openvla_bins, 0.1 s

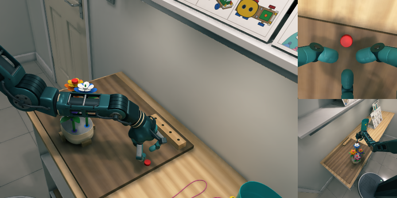R -13 192 999, 7 79 61, -96 21 -18, 29, tips 0 -23 136, 19 11 136, -20 11 136. Base. Camera 1634, 7 -79 -61

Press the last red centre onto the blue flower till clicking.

130 135 133 127 128 127 49 128 128 128 128 128 128 128 128 128 128 128 128
